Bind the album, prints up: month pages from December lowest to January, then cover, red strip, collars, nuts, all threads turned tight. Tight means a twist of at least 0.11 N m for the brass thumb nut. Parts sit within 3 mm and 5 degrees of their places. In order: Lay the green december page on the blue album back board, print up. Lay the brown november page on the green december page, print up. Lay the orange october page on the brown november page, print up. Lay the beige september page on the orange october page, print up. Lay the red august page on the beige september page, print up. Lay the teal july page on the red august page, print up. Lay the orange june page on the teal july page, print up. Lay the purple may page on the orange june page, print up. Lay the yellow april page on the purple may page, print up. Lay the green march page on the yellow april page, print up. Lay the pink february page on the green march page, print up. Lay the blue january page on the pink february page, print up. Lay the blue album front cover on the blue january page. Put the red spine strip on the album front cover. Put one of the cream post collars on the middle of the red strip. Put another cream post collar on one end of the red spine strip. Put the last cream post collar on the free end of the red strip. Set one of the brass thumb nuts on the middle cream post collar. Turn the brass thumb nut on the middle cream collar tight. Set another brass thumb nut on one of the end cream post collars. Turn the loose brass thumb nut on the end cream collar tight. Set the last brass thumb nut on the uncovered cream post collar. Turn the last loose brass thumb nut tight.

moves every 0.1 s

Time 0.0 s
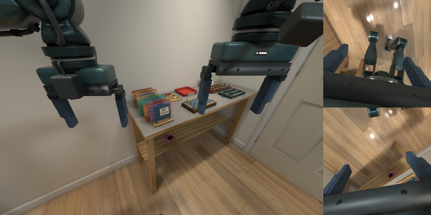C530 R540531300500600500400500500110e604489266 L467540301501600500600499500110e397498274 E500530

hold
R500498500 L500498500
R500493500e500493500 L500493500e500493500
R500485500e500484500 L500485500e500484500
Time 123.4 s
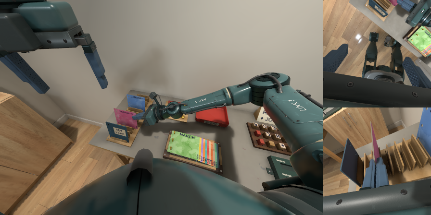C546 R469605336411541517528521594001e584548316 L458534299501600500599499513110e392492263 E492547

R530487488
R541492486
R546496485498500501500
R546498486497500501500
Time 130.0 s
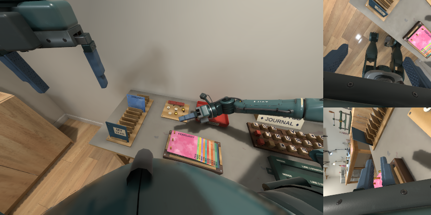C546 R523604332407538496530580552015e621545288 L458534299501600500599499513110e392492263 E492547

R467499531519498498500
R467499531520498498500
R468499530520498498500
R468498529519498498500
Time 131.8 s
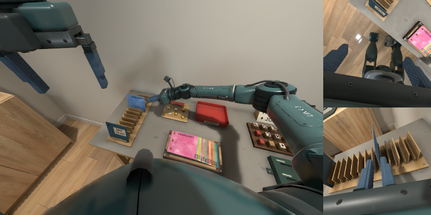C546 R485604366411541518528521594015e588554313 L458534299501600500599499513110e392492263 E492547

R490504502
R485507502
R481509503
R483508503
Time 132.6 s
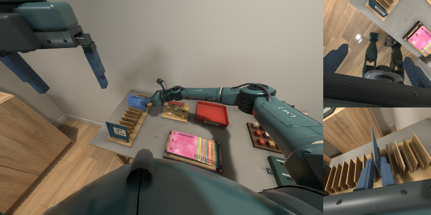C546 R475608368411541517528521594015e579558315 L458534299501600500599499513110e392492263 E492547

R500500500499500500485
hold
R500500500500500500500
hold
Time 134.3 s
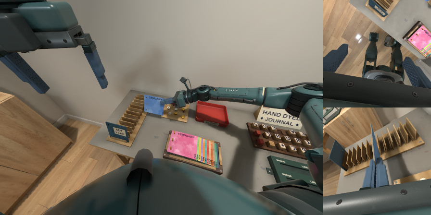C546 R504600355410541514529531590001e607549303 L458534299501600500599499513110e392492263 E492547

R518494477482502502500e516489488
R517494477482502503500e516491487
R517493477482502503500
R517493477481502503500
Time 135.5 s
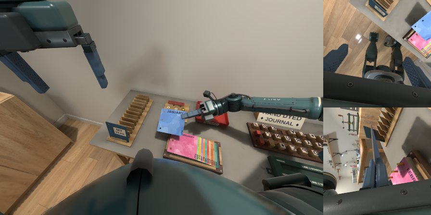C546 R526594324405530492526590535001e625542282 L458534299501600500599499513110e392492263 E492547

R517511477482502503500
R516512477482502503500
R516512478483501502500
R515511480484501502500
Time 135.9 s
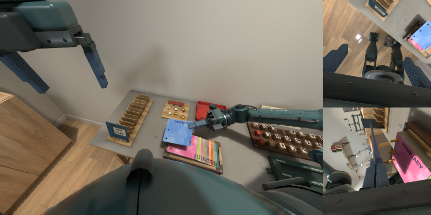C546 R533599314404523487522597509001e628544276 L458534299501600500599499513110e392492263 E492547

R513511483486501502500
R508511489491501501500e500500500
R504510495496500501500
R501507498
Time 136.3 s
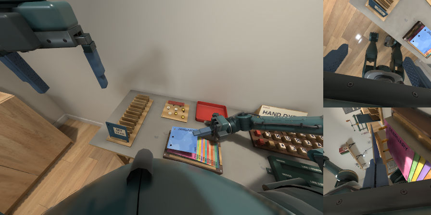C546 R537603309403519485520598494001e629544275 L458534299501600500599499513110e392492263 E492547

R500505499500500500500
hold
R500501500
hold
hold
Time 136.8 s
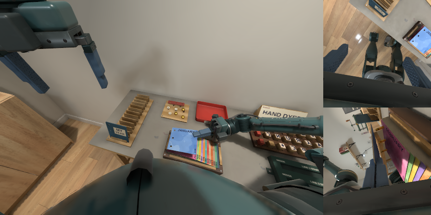C546 R537605309403519485520598494001e628545276 L458534299501600500599499513110e392492263 E492547

hold
R500501501
R500502501
R500504501
R500506501
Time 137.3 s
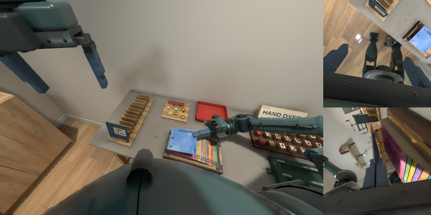C546 R537606309403519485520598494001e628545276 L458534299501600500599499513110e392492263 E492547

R500508500
R500508500499500499500
R500506500499500498500
R500504501499500497500
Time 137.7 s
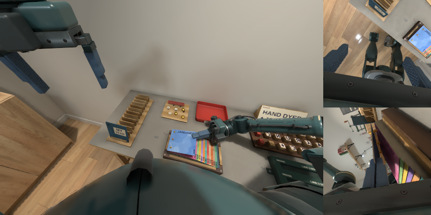C546 R538609309403520485522597493001e627546278 L458534299501600500599499513110e392492263 E492547

hold
hold
hold
R500500500500500500514
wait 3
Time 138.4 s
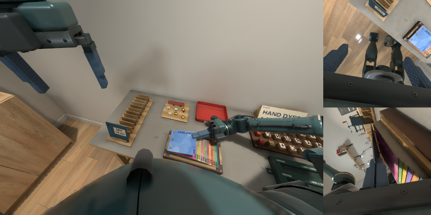C546 R537609309404522485523597493001e627546278 L458534299501600500599499513110e392492263 E492547

hold
hold
hold
hold
R502501499
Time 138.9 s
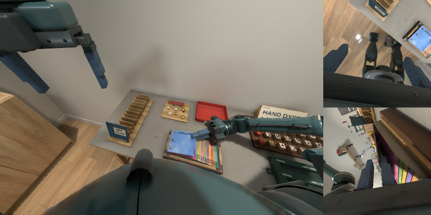C546 R537609309404522485523597493015e627546278 L458534299501600500599499513110e392492263 E492547

R505502498500500499500
R511502497
R519502495500500499500
R522498493
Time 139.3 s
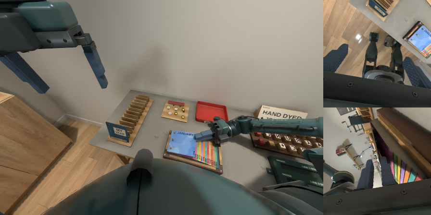C546 R542610308404523485524597493015e629546275 L458534299501600500599499513110e392492263 E492547

R520490493501500499500
R510485496504499499500
R495483499509498499500
R481487502513498498500
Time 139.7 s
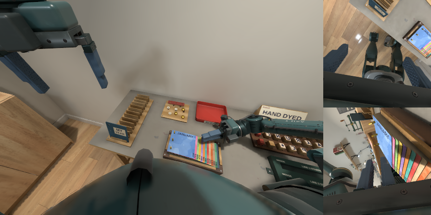C546 R546605306404525485526597500015e632543268 L458534299501600500599499513110e392492263 E492547

R471491504517498498500
R465495504519498498500
R462497504519497498500
R461498504519497498500
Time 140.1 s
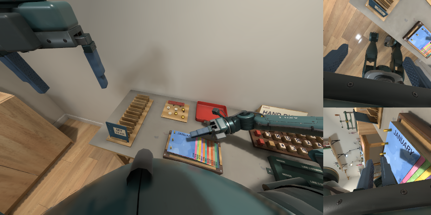C546 R532602308406532490529592526015e630543272 L458534299501600500599499513110e392492263 E492547

R461498504519498498500e488501525
R461498504519498498500
R460498505520498498500
R461499505519498498500
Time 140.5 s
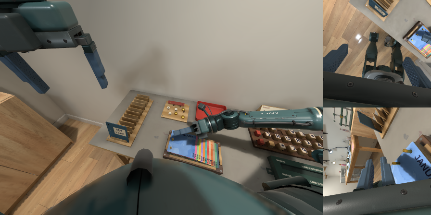C546 R515601310407538497530579553015e624545283 L458534299501600500599499513110e392492263 E492547

R461499505519498498500
R462499505519498498500
R462500504519497498500
R462501505519497497500
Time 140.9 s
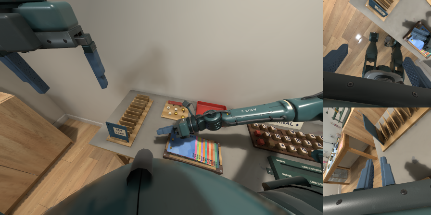C546 R498601312409541504530560574015e614546297 L458534299501600500599499513110e392492263 E492547

R462502505519498497500
R462502505520498498500
R463502505519498498500
R465502505517498498500
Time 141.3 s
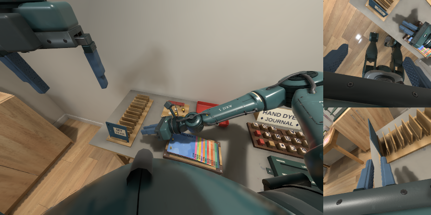C546 R481602315410542513529535589015e596544311 L458534299501600500599499513110e392492263 E492547

R468503505514498498500
R475505503510499499500
R484504502505500500500
R492502501
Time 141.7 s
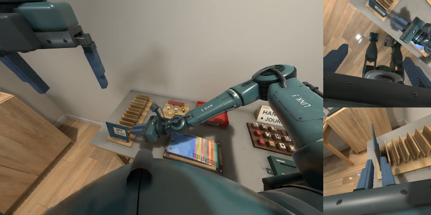C546 R470604316411541518528520594015e583544317 L458534299501600500599499513110e392492263 E492547

R497501501
R499500500500500500500
R500500500
hold
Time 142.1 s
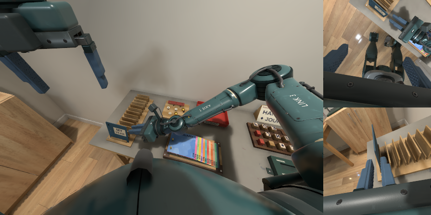C546 R469604316411541518528520594015e582544317 L458534299501600500599499513110e392492263 E492547

R498501501
R493503501499500500500
R487505501
R481508502
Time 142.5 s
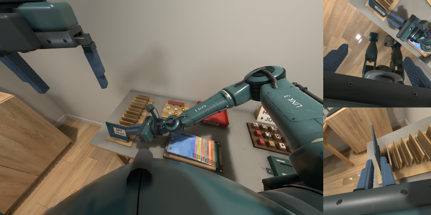C546 R465606317411541517528521594015e579545318 L458534299501600500599499513110e392492263 E492547

R481508503
R485507503
R491504502
hold
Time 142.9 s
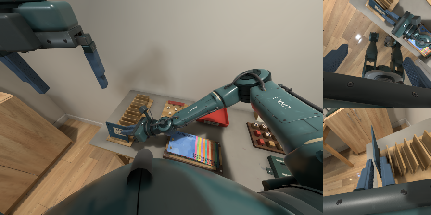C546 R459608318411541517528521594015e572548319 L458534299501600500599499513110e392492263 E492547

R499500500
R500500500500500500485
hold
hold
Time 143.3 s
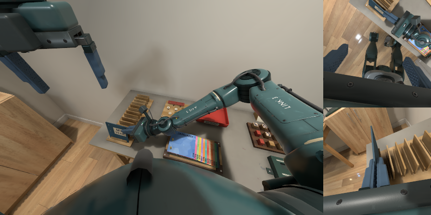C546 R459608318411541517528521594003e572548319 L458534299501600500599499513110e392492263 E492547

hold
hold
hold
R501496501
R503491502
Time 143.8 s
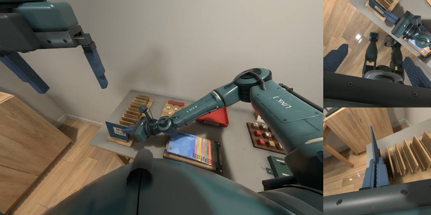C546 R460607318411541517528521594002e572547319 L458534299501600500599499513110e392492263 E492547

R508483502499500500500
R515478502498500501500
R523479500494501501500
R528484498489501501500
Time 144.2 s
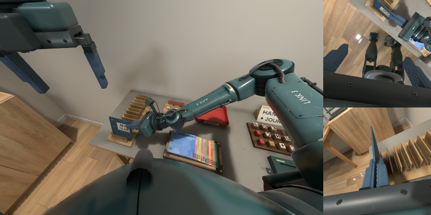C546 R467599319410542515529527592002e580540318 L458534299501600500599499513110e392492263 E492547

R532491497485502502500
R533497496483502503500
R533500495482502503500
R533500496482502502500
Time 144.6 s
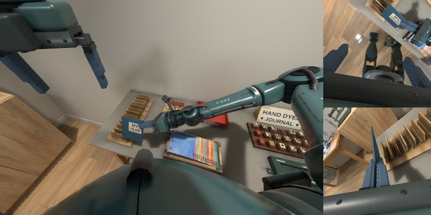C546 R482597317409541508530551581002e597542310 L458534299501600500599499513110e392492263 E492547

R533500496481502502500
R533500496481502503500
R533500496481502503500
R534500496482502502500
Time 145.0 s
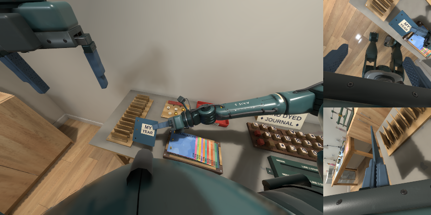C546 R496597315407538499529573562002e611544300 L458534299501600500599499513110e392492263 E492547

R533500496482502502500
R533500496482502503500
R534502496481502503500
R533504496481502502500
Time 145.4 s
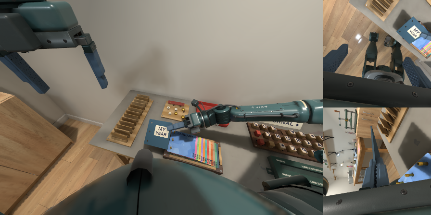C546 R511597313406533492528588539002e621544288 L458534299501600500599499513110e392492263 E492547

R533506496481502502500
R533507497482502502500
R533507497482502502500
R532506496482502502500e508498486
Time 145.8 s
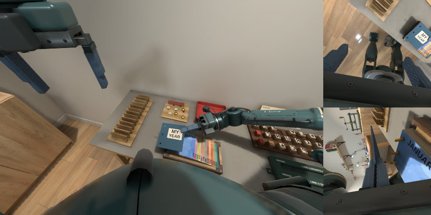C546 R526600311404527487525596512002e626544280 L458534299501600500599499513110e392492263 E492547

R530506497483502502500e506498489
R525507498486502502500e503499494
R516509498491501501500e501500498
R508509499496500501500e499504501
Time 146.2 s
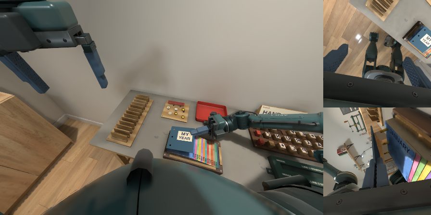C546 R535603310403521485522597494002e628543277 L458534299501600500599499513110e392492263 E492547

R503507499498500500500e498503503
R501504500e499500502
Re499501501
R500501500
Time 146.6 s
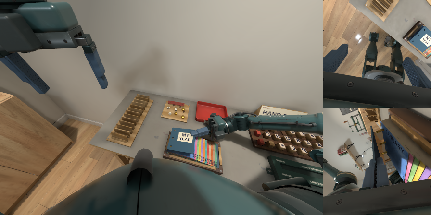C546 R535605310403521485523597493002e628544277 L458534299501600500599499513110e392492263 E492547

R500501500
hold
hold
R500501501
R500502501
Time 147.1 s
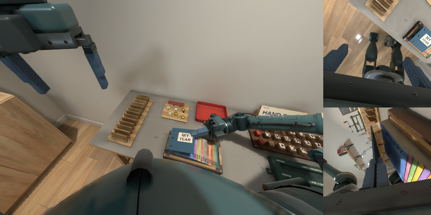C546 R535606310403521485523597493002e628545278 L458534299501600500599499513110e392492263 E492547

R500503501
R500505500
R500506500
R500506500
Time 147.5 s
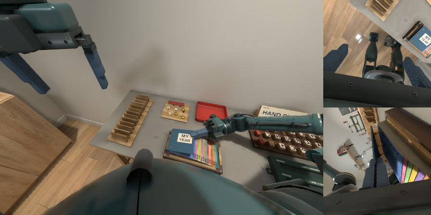C546 R535608310403521485522597493002e627546279 L458534299501600500599499513110e392492263 E492547

R500505500500500498500
R500504500
R500502500500500498500
hold
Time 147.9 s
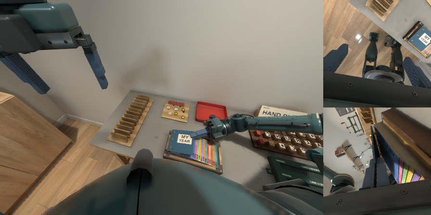C546 R535609310404524485525597493002e627546279 L458534299501600500599499513110e392492263 E492547

hold
R500500500500500500513
hold
hold
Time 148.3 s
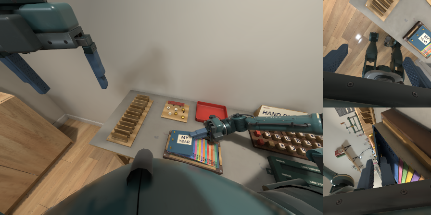C546 R535609310404524485525596493015e627546279 L458534299501600500599499513110e392492263 E492547

hold
hold
R503501499
R507502498
R515502496499500500500
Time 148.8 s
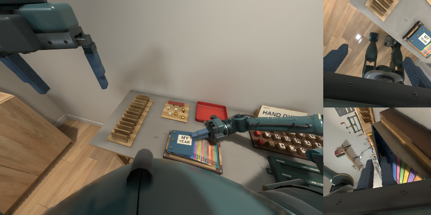C546 R538610309404524485525597493015e627546278 L458534299501600500599499513110e392492263 E492547

R521501494
R522495494500499499500
R519487497501499499500
R511481504503497497500
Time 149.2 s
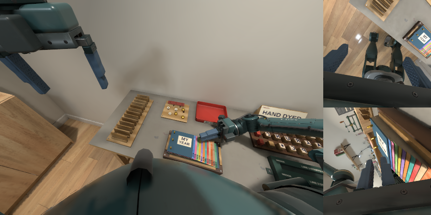C546 R546606308405526484527596494015e630543271 L458534299501600500599499513110e392492263 E492547

R504479511506494494500
R497480519509490492500
R494485524510489491521
R493492525511489490500
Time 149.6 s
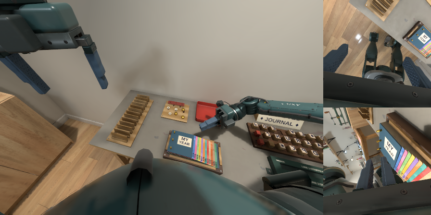C546 R545599316412540475539592511021e630540274 L458534299501600500599499513110e392492263 E492547

R493498525511488489500
R493502524511488489500
R494505525511489490500
R494507525511489490500
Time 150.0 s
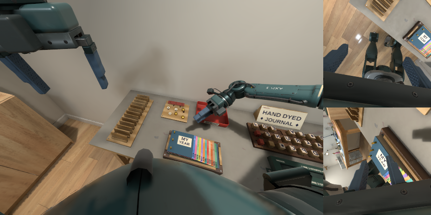C546 R543600327425558469549581533036e623538286 L458534299501600500599499513110e392492263 E492547

R494507525511488489500
R494507525511488489500
R494506525511489490500
R495506525511489490500
